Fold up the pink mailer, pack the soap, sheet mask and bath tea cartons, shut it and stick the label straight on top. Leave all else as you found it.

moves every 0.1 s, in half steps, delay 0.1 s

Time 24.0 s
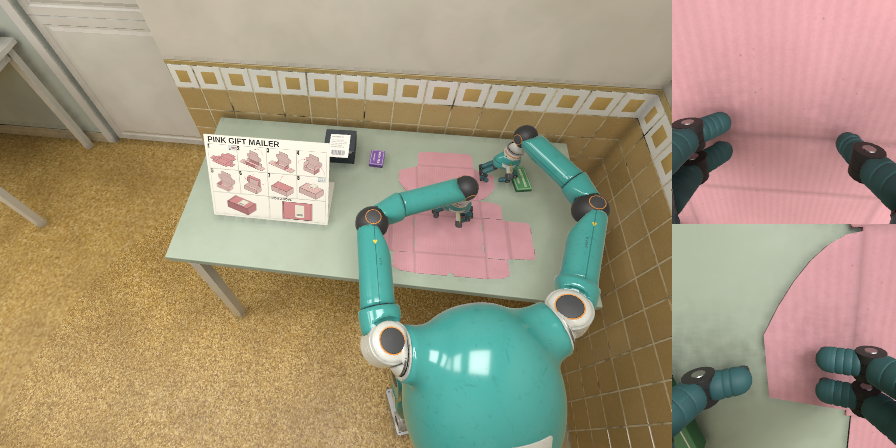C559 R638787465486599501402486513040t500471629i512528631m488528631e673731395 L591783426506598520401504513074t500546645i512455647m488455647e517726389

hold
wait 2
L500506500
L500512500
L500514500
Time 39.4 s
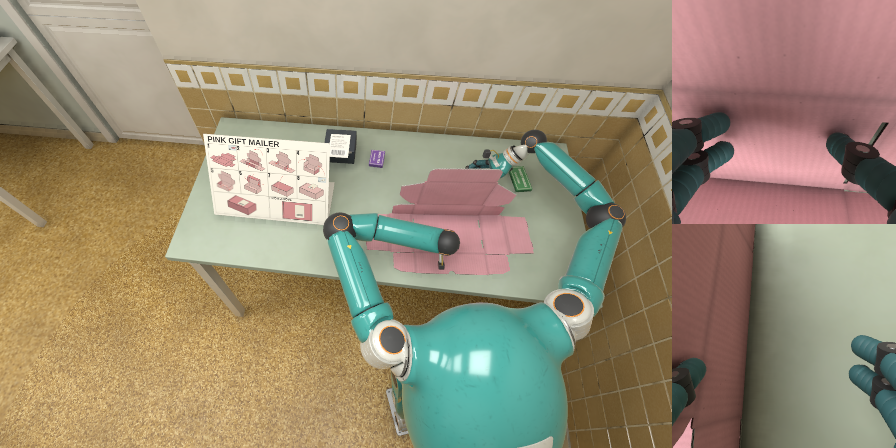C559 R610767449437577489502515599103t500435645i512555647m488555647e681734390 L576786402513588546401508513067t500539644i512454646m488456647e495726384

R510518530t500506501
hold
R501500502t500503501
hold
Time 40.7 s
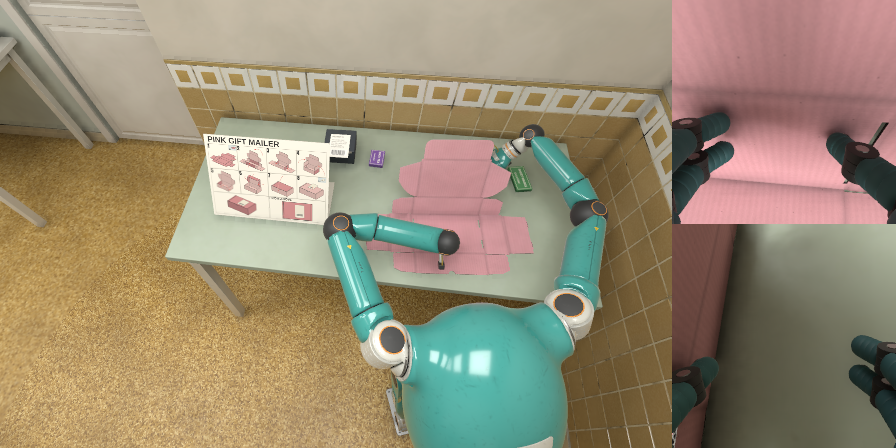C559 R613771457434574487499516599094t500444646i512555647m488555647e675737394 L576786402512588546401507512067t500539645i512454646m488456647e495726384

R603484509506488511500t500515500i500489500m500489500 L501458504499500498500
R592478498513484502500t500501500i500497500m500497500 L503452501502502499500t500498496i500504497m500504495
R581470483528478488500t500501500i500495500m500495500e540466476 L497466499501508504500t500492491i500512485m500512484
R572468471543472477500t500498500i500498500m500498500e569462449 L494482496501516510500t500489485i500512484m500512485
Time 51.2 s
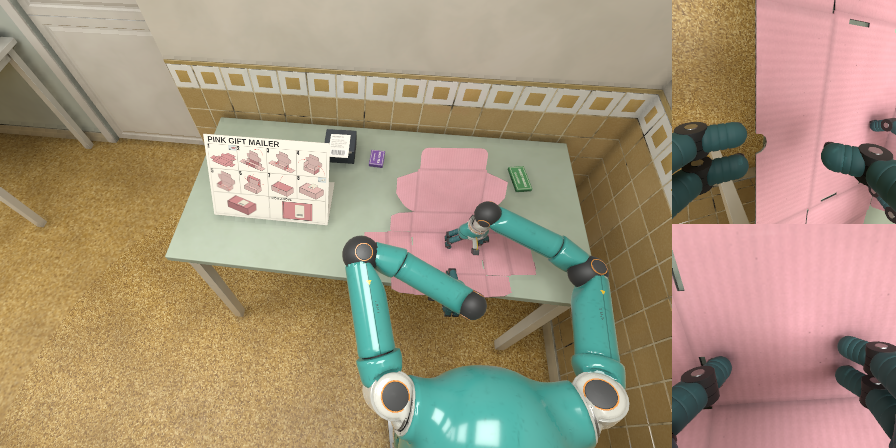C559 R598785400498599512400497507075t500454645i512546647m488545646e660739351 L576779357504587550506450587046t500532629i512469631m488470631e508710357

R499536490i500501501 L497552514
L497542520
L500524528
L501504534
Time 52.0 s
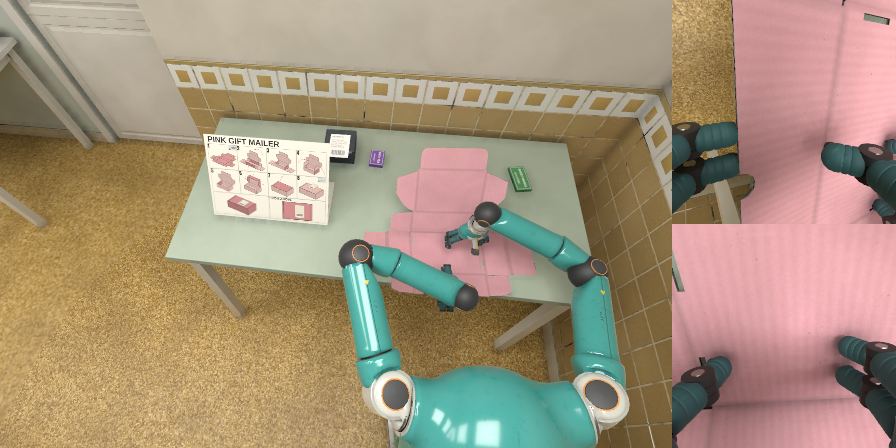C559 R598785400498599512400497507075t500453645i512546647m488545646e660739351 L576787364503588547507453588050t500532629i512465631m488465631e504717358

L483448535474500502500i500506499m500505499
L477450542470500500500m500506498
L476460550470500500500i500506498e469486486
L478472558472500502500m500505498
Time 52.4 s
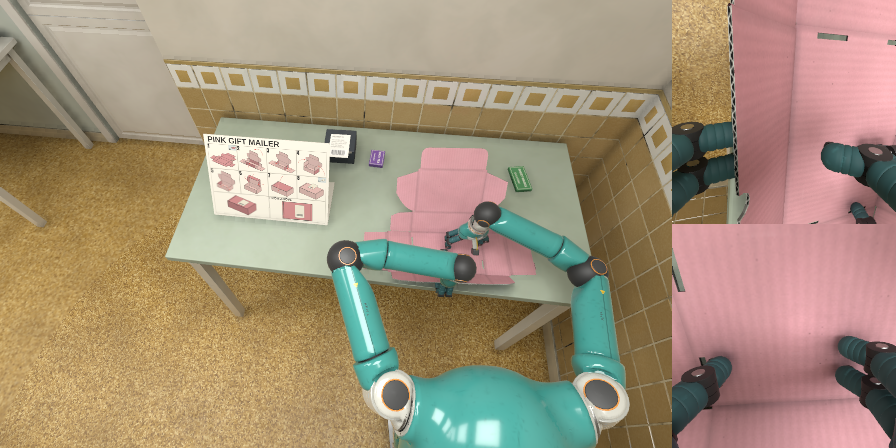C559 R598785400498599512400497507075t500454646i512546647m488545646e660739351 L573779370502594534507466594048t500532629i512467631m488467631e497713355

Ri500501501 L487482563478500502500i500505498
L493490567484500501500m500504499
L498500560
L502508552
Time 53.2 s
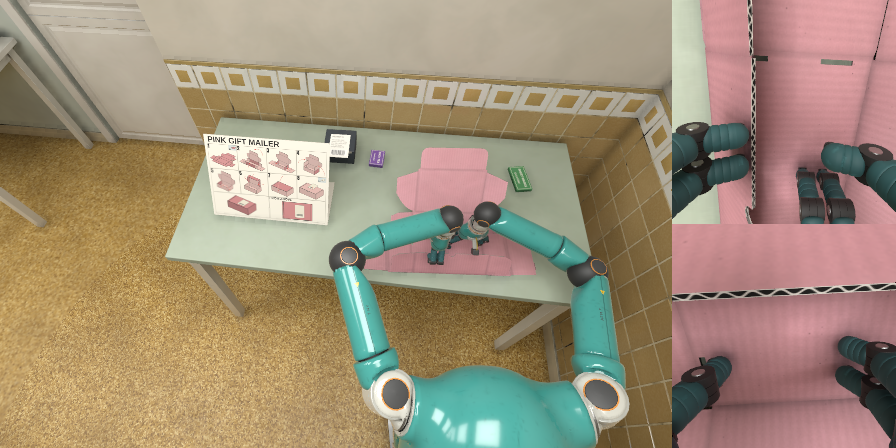C559 R598785400498599512400497507075t500453646i512546647m488545646e660739351 L569776393501599514507486599045t500532629i512471630m488470630e499717357

L500496498i500499501
L499482480t500502502i500496504m500497504e489484493
Rt500501500 L498476466t500502502i500495505m500496504e485476489
L497478456t500502503i500495506m500496505
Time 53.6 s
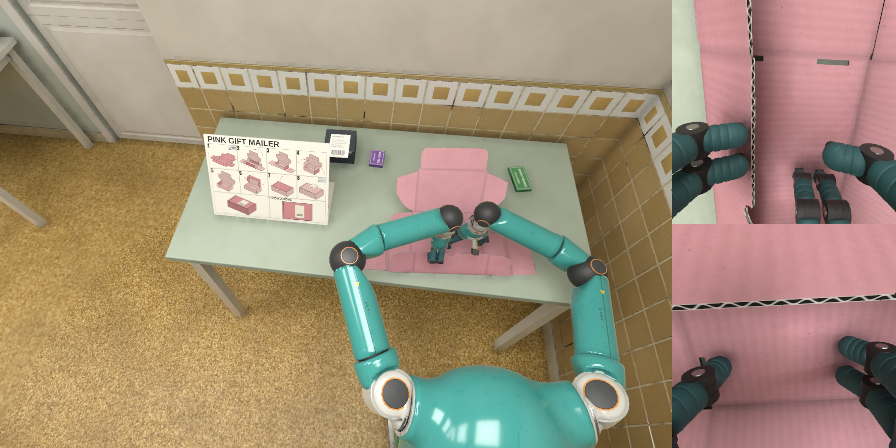C559 R598785400498599512400497507075t500453646i512546647m488545646e660739351 L569775392501599514507486599048t500534630i512469631m488469632e499716357

Ri500500501 L496490450t500503505i500494507m500494507
L496498448t500500502i500503497m500499501
L493490460t500493496i500504494m500499500
L492476477t500493495i500503496m500501500
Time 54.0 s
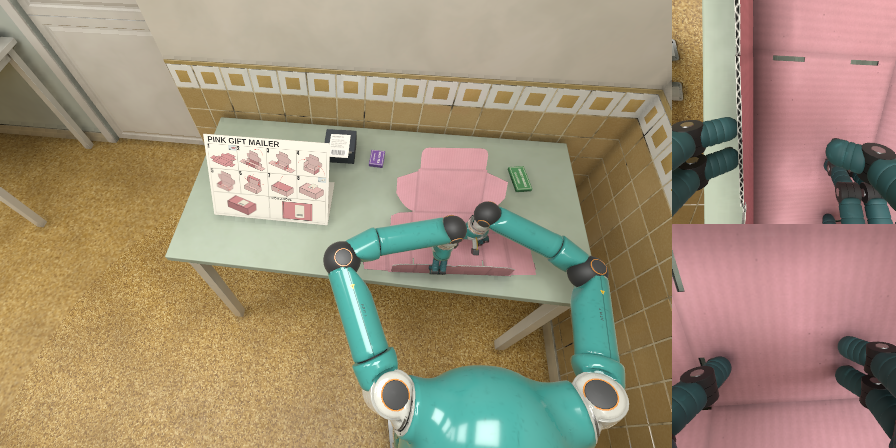C559 R598785400498599512400497507075t500453645i512546646m488545646e660740351 L568772381501599515507485599057t500536635i512463638m488462638e495713355

L485458491t500497495i500496503m500499501
L474446502498496498500t500501498i500496505e479476484
L460464507496482496500e466482480
L447490512494466494500e454498479
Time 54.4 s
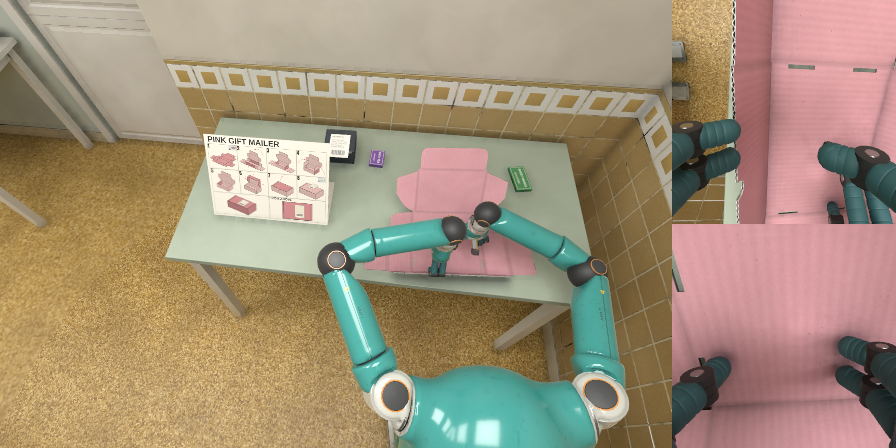C559 R598785400498599512400497507075t500453645i512546646m488545646e660739351 L565763378501599514506486599051t500531629i512463636m488463638e491709352

Rt500502501 L431502517491448491500t500499500e444506474
L421504520489434489500e435506467
L417502520489426489500
L417502522489424489500
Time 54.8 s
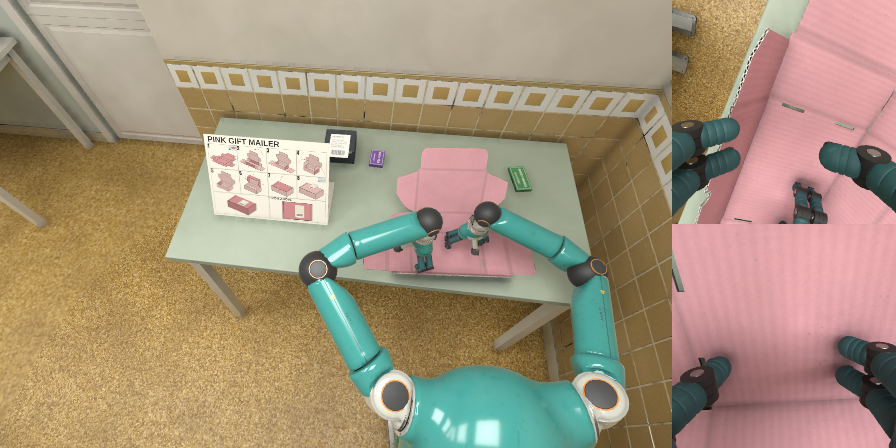C559 R598785400498599512400497507075t500453645i512546646m488545646e660740351 L550762381504599509468492594051t500531629i512463637m488463638e479709346

Rt500502501 L424504524489428489500t500501500
L430510527489432491500t500501501
L433528537487430493500t500500503i500505499m500505499e470510478
L435546545485428493500t500503502i500503496m500503496e479516488
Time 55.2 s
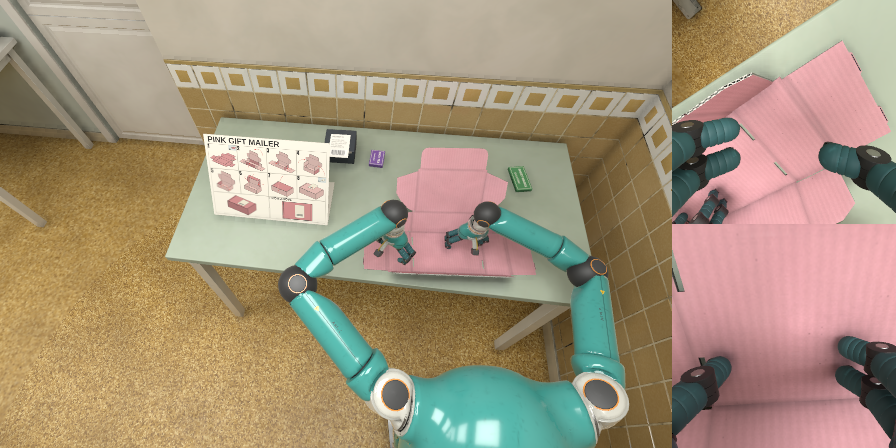C559 R598785400498599512400497507075t500453645i512546646m488545646e660739351 L533763385509599505422504563051t500531629i512463638m488463638e468712338

L441562548485432493500t500500499i500504493m500504493e486526497
L451572546488440495500i500503494m500503494e492526503
L470568532492462497500i500503497m500504497
Rt500502501 L487556517496484498500i500504499m500504499
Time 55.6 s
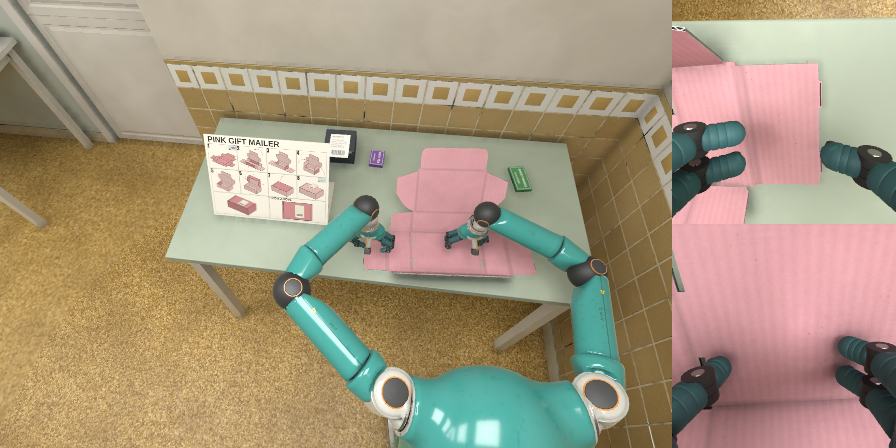C559 R598785400498599512400497507075t500453646i512546646m488545646e660739351 L520775395513599499402513515047t500532630i512468631m488468632e465716337

L496546506500494500500t500499500
L500536502t500501502i500501500
Ri500499501 L500522502t500498500i500501500
L500508502t500498500
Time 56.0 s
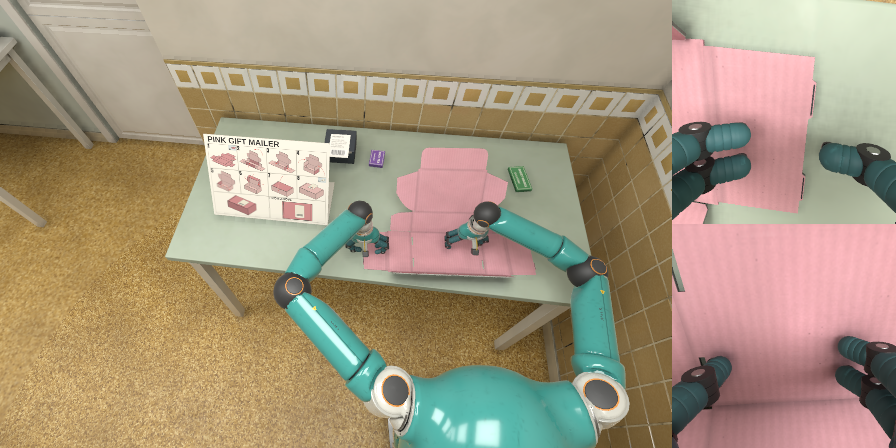C559 R598785400498599512400497507075t500453646i512546646m488545646e659739351 L518786397514599499401514507043t500531630i512471631m488471631e464720338

hold
hold
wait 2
L500502504
hold
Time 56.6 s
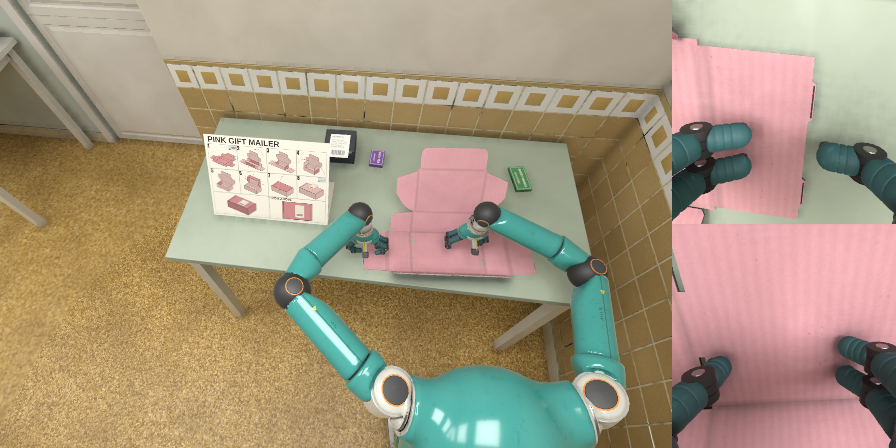C559 R598785400498599512400497507075t500453646i512546646m488545646e659739351 L518786397514599499401514507041t500529630i512472631m488472631e464720338

hold
hold
L500504502
L502508502
Rt500502500 L502512502
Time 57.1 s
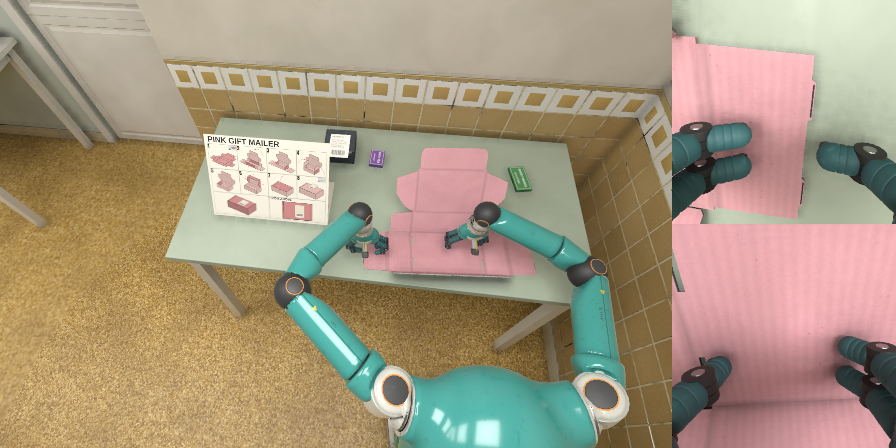C559 R598785400498599512400497507075t500453646i512546646m488545646e659739351 L518787397514599499401514507041t500529630i512472631m488472631e464721339

L500512500
L500512500
L500514500
Ri500499502 L500514502
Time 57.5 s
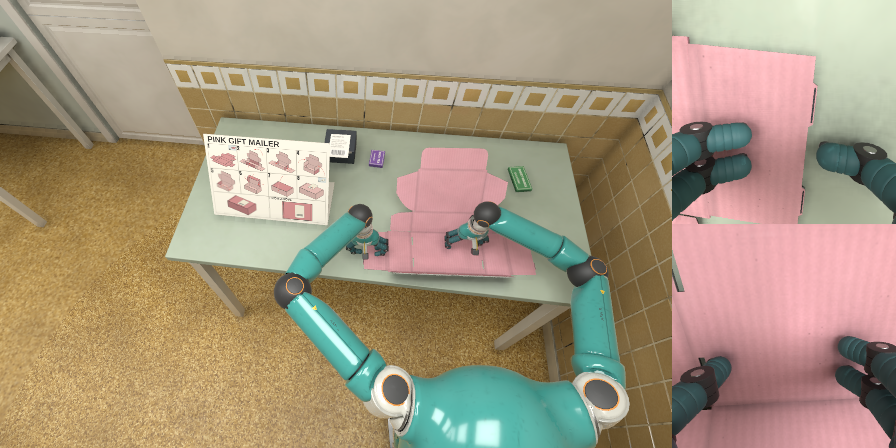C559 R598785400498599512400497507075t500453645i512546646m488545646e660739351 L518789397514599499401514507041t500529630i512472631m488472631e464721339

L500512502
L500502502
hold
hold
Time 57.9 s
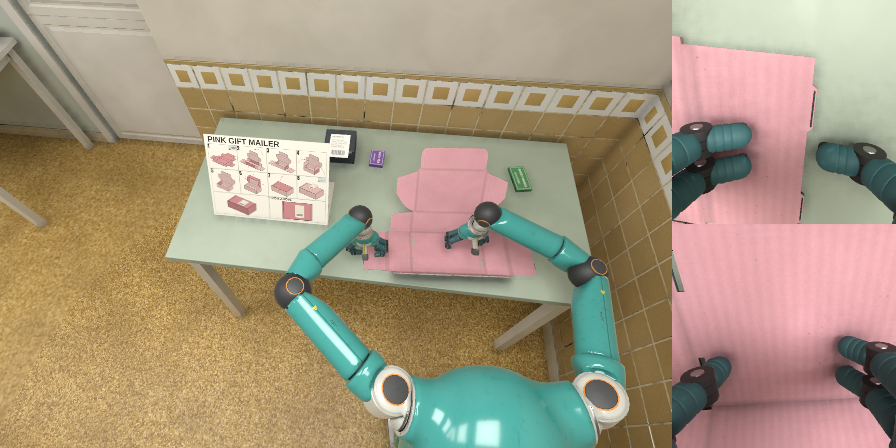C559 R598785400498599512400497507075t500453645i512546647m488545646e660739351 L518790397514599499401514507040t500529629i512472631m488472631e464722339

hold
hold
Rt500503501
Ri500499501
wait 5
L500504502
Lt500501501
hold
hold
L502504502
hold
L506506502
L510506501
Ri500498501 L512506501
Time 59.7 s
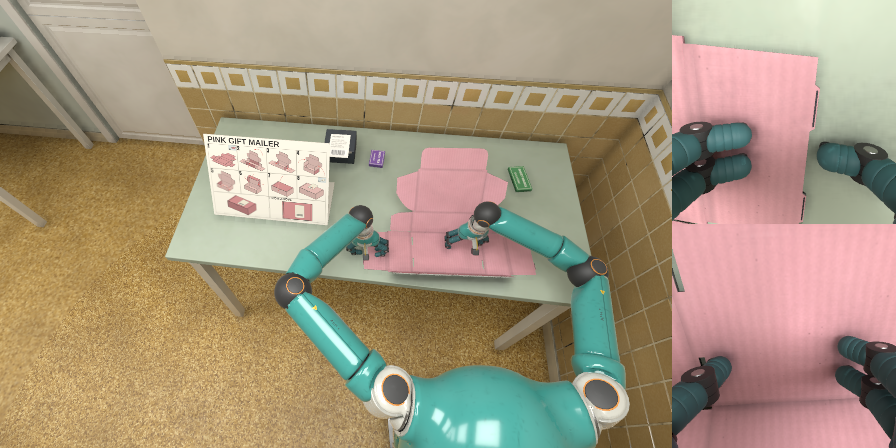C559 R598785400498599512400497507075t500453646i512546647m488545646e660739351 L519790397514599500401514507041t500530629i512472631m488472631e464722339

L512506499t500500501
L514506499
L514506501
L500502502500500500500t500499501
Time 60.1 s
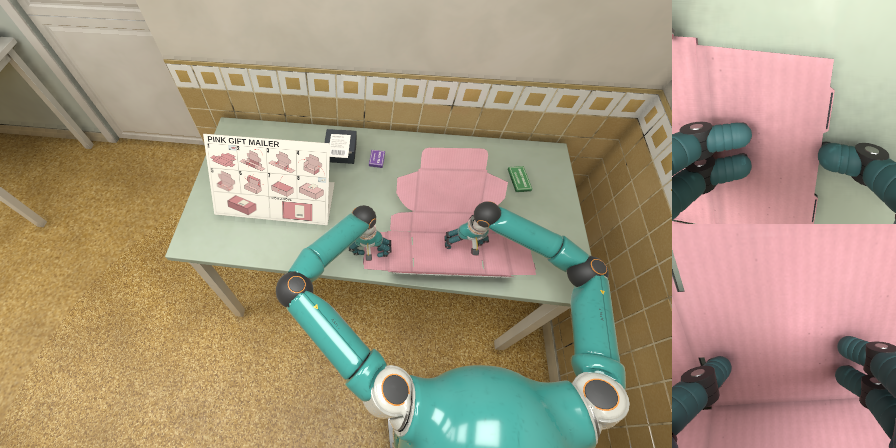C559 R598785400498599512400497507075t500453646i512546647m488545646e660739351 L521790396514599500401514507042t500531630i512472631m488472631e465722340

L496504502t500497501
hold
Lt500498500
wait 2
L504504502498500498500
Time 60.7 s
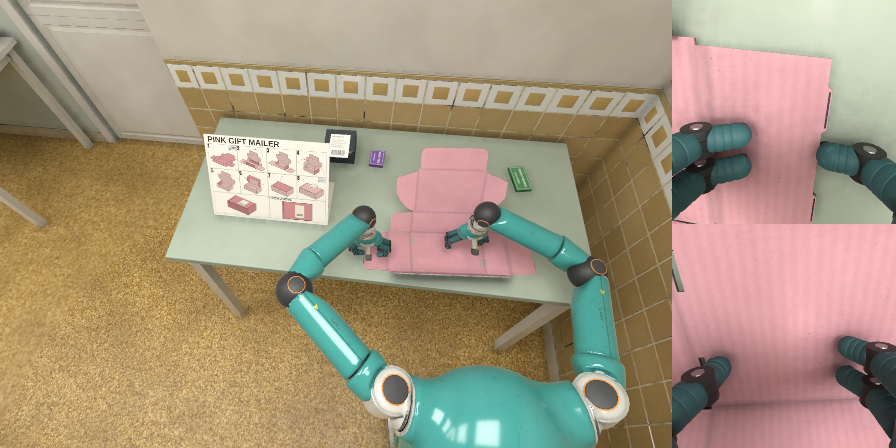C559 R598785400498599512400497507075t500453646i512546646m488545646e660739351 L520790396513599500401513507040t500529630i512472631m488472631e465722340

L506502502
L506498502
L506492502
L506484502t500497499
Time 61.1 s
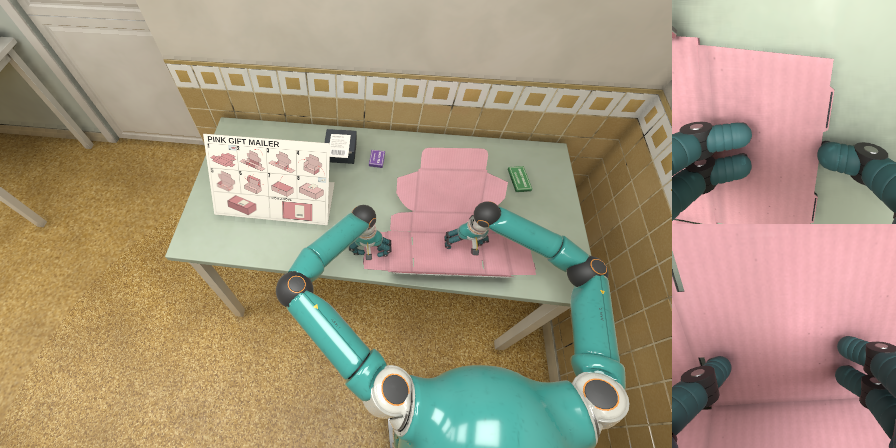C559 R598785400498599512400497507075t500453646i512546646m488545646e660739351 L520790396514599499401514507041t500530631i512472631m488472631e465722340

L506478502
Rt500504501 L510474501t500496498
L514470501
L522466500
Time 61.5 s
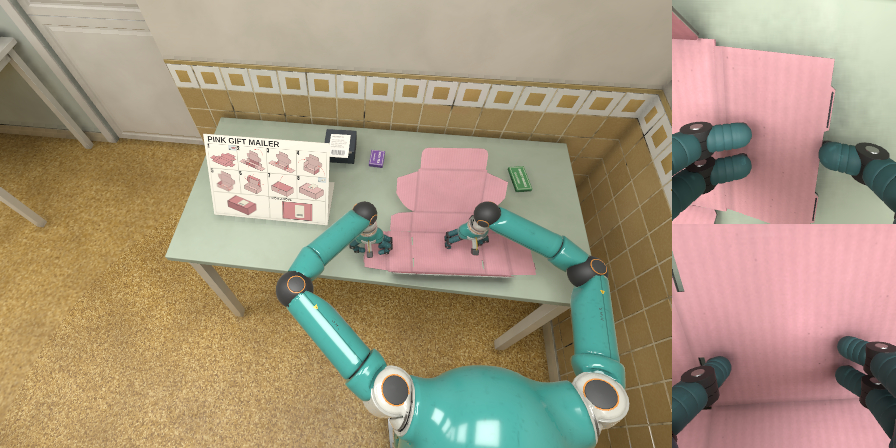C559 R598785400498599512400497507075t500453646i512545646m488545646e660739351 L521786396514599499401514507042t500531631i512472631m488472631e466721340

L528464500t500495498
Ri500499501 L534466500t500493497
Rt500504500 L540468499
L546474499t500493498
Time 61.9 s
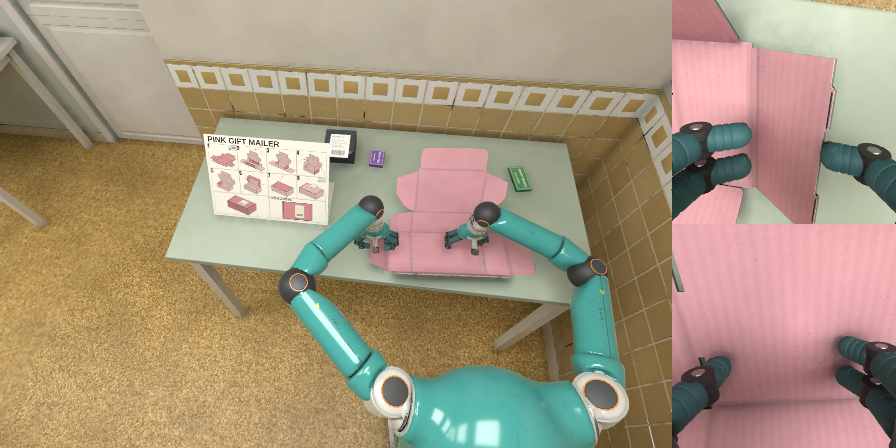C559 R598785400498599512400497507075t500453646i512545646m488545646e660739351 L526777396514599499401514507042t500531629i512472631m488472631e468718341

L544480499t500493499e523488514
L520484501e512486505
L496486502t500497501
L490490503t500502501
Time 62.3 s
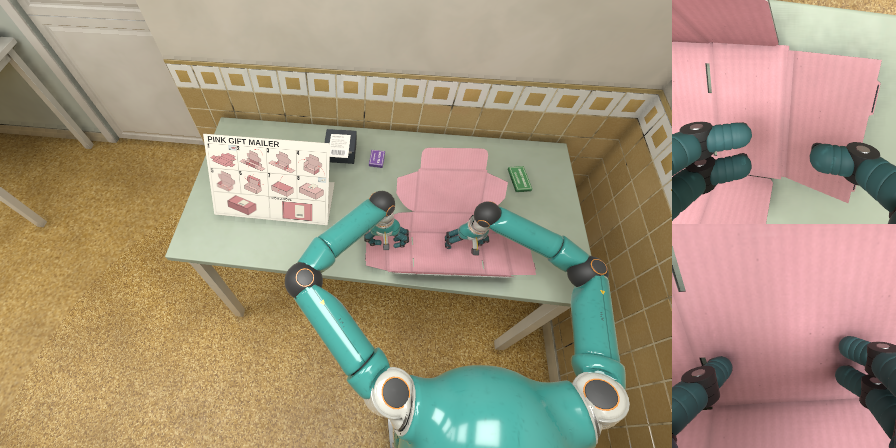C559 R598785400498599512400497507075t500454645i512546646m488545646e660739351 L532772396514599499401514507036t500524628i512472631m488472631e471716343

L496496502t500504502
Ri500497501 Lt500505501
hold
Rt500503501
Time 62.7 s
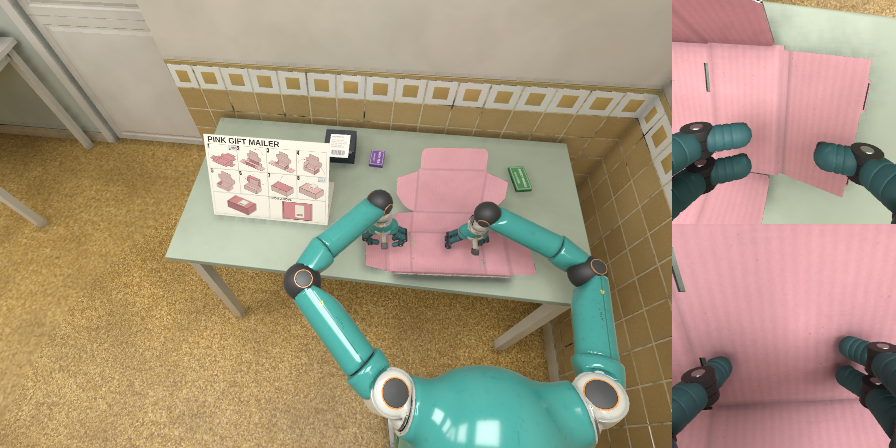C559 R598785400498599512400497507075t500454645i512546646m488545646e660739351 L531771396514599499401514507039t500528629i512472631m488472631e471715342

L498502504494490494500
Ri500497502 L494502504487476489500
L492504503481466485500
L492506503477458482500
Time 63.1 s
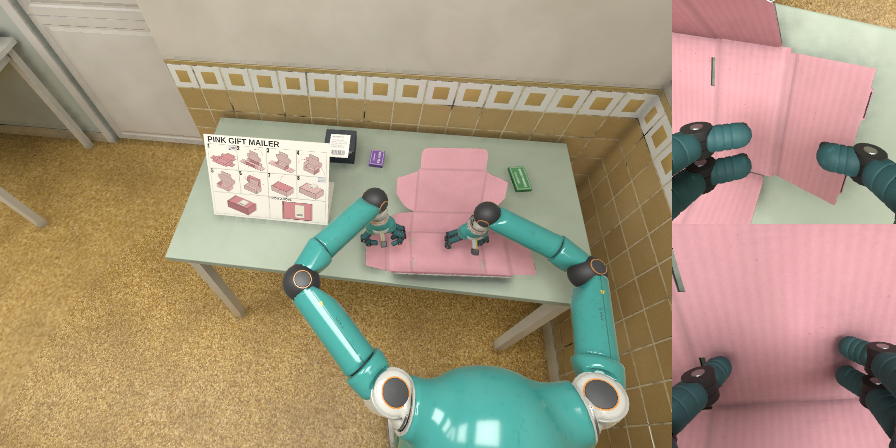C559 R598785400498599512400497507075t500453645i512546646m488545646e659739351 L530771396518598496402518498041t500529629i512472631m488472631e470716342

L490508505472448478500
L488508503468442474500
L486508503464436473500e475514482
L486508503462434471500e470510474
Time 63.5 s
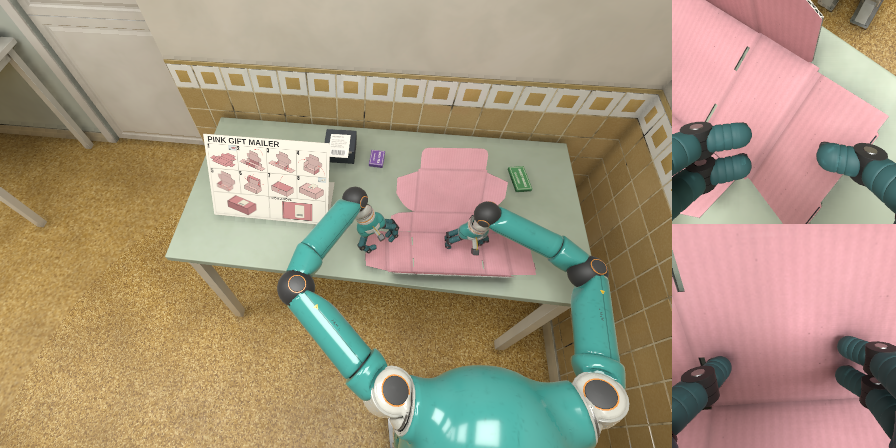C559 R598785400498599512400497507075t500453646i512546647m488545646e660739351 L528772396541590486418530451041t500529629i512472631m488472631e466720340

L486508501462432471500
L486508501464432471500
L488508501466436470500
L488508501466440472500
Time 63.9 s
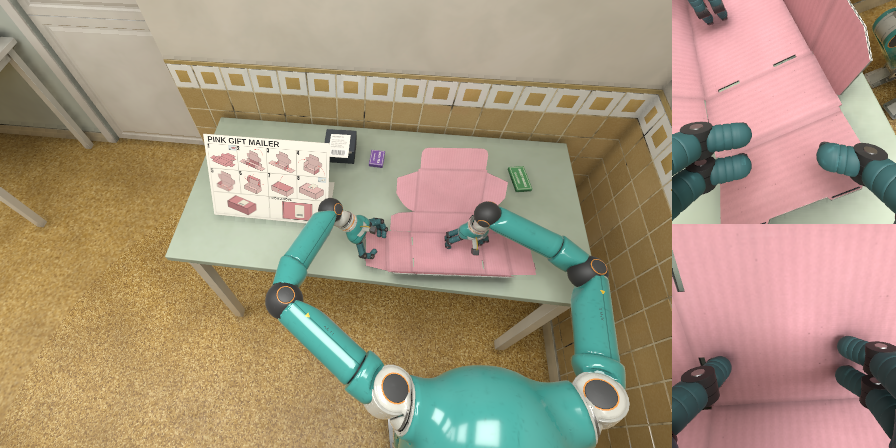C559 R598785400498599512400497507075t500453646i512546647m488545646e660739351 L526773396564576490456525414041t500529629i512472631m488472631e459723334

Ri500498501 L490508499470446476500
L492506499474454480500
L492504501479462484500
L494506500485472487500
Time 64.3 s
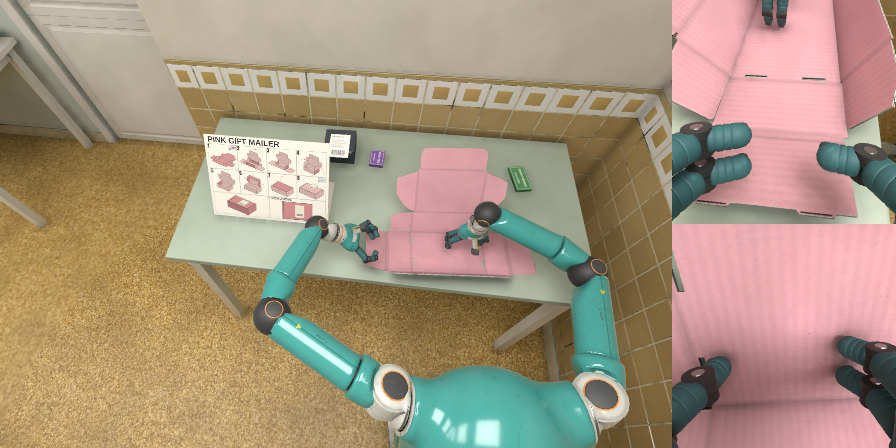C559 R598785400498599512400497507075t500453646i512546647m488545646e660739351 L524774395579561506503506400041t500529629i512472631m488472631e452724325

L498504500491484493500
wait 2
Rt500504500i500498500
hold
Lt500509506i500490506m500491506
Ri500497501 Lt500533511i500466512m500467512
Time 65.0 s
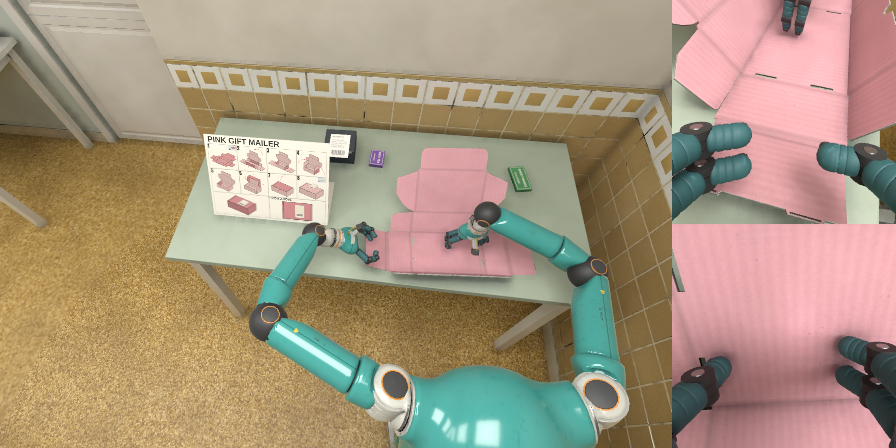C559 R598785400498599512400497507075t500453645i512546646m488545646e660739351 L523774395581557511513500401041t500529629i512472631m488472631e450724321

Rt500504501 Lt500557504i500441505m500441505
Lt500558492i500439492m500439492
Lt500540487i500460487m500460487
Lt500521488i500480489m500480489
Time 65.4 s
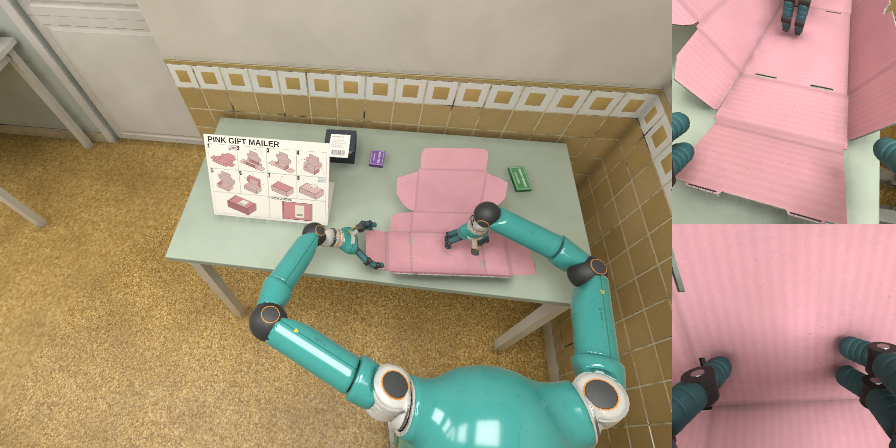C559 R598785400498599512400497507075t500454645i512546646m488545646e659739351 L524774395581557511513500401126t500581637i512418640m488418640e450724321

Ri500496502
Lm500496497
L502506504502500500500
Rt500504501 L510530505514500497500
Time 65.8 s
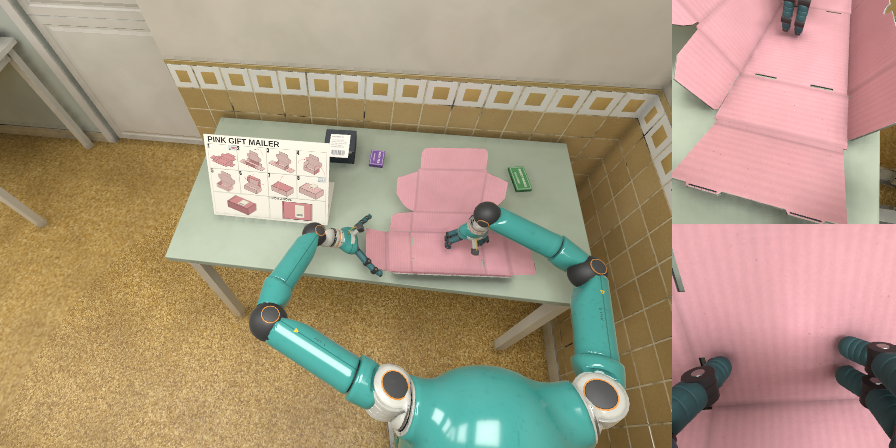C559 R598785400498599512400497507075t500453645i512546646m488545646e659739351 L524774395581557511513500401126t500602626i512398629m488398629e450724321

L522552504526498494500
L542548503518494497500
L559530506502492500500e505528518
L551512516492492501500e512526525
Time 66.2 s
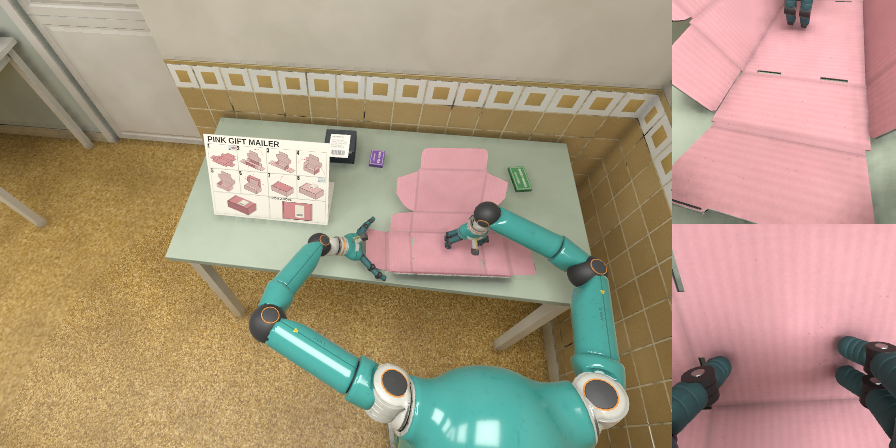C559 R598785400498599512400497507075t500453646i512545647m488545646e660739351 L529782396582553519515512402126t500602626i512398629m488398628e449728321

L534506532486490501500e519520535
L526498552484488501500e527518540
L523498565484484503500
L530500552488472507500
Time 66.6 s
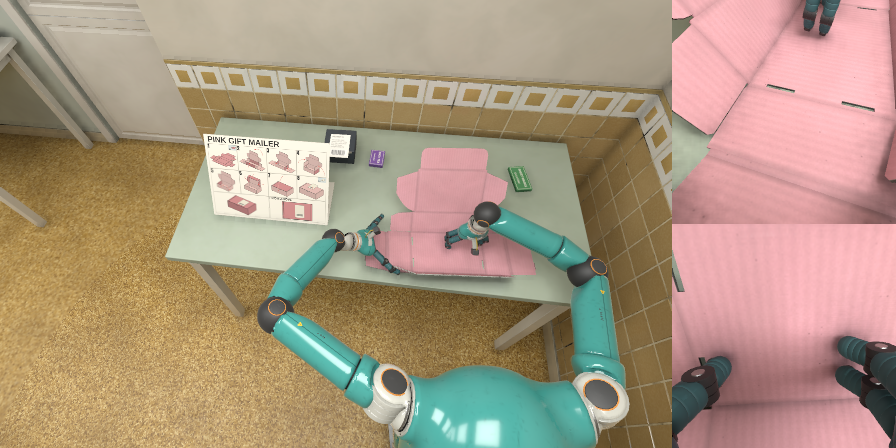C559 R598785400498599512400497507075t500453646i512546647m488545646e660739351 L538784403581556520522504403126t500602625i512398629m488398629e453733329

L536504529495458510500
L525504506498468506500
L503504490500490500500
Rt500504500 L481512483500518498500
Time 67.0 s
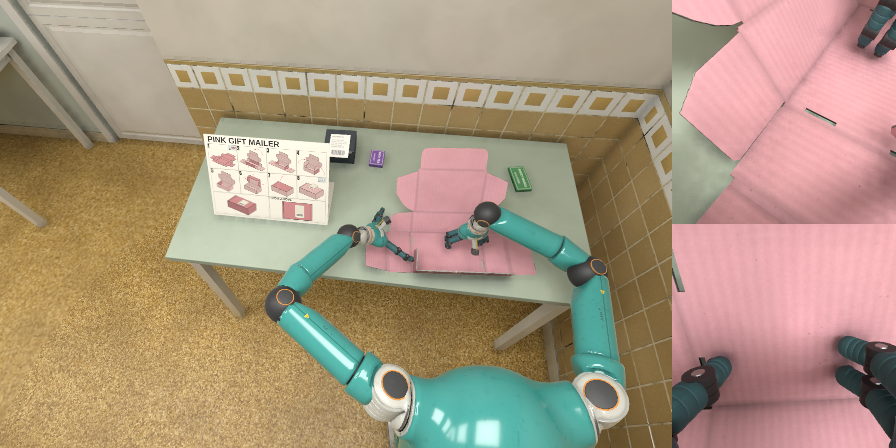C559 R598785400498599512400497507075t500453646i512546647m488545646e660739351 L544784410572560534543500410126t500602625i512398629m488398629e457729333

L469516486502540494500
L467512490503552490500e505564512
L481506493503562490500e529566534
L494504496502566494500
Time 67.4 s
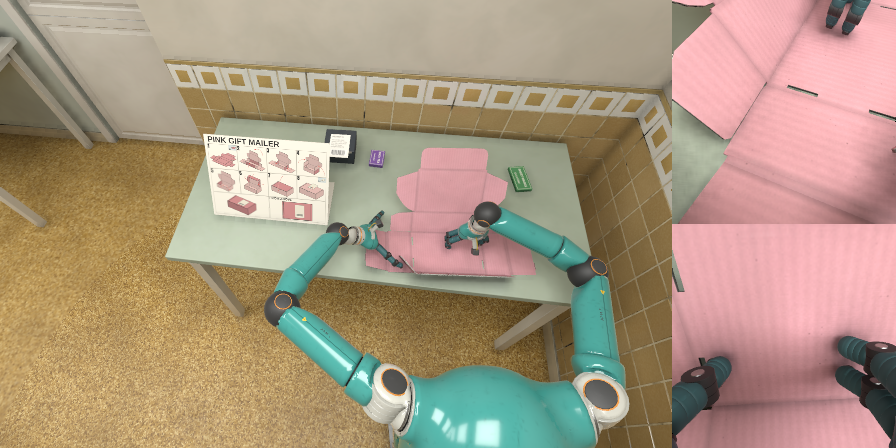C559 R598785400498599512400497507075t500453645i512546647m488545646e660740351 L538786406580557516519500402126t500602625i512398629m488398629e456737333

L504500498500560498500
L507498491500546500500
L508494475500524502500
L509492455
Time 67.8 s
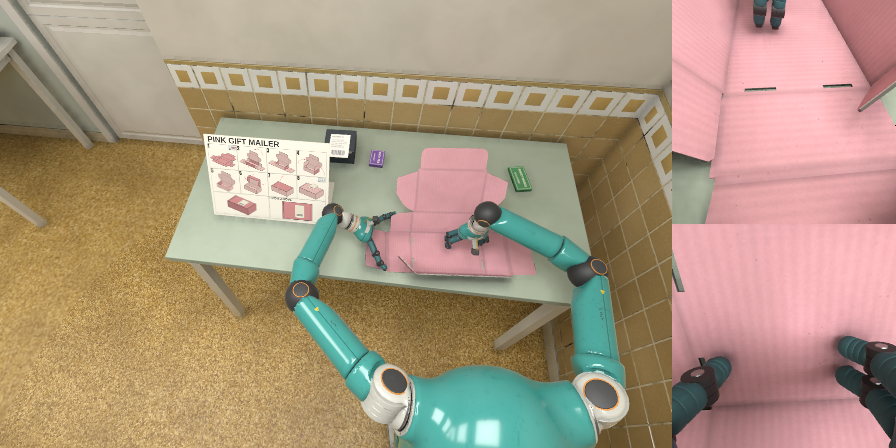C559 R598785400498599512400497507075t500453645i512546647m488545646e660739351 L538786404581555481477501403126t500602625i512397628m488398629e468745344

L509490437
L515490429
L523494434500506500500
L530498448500514500500e494488494
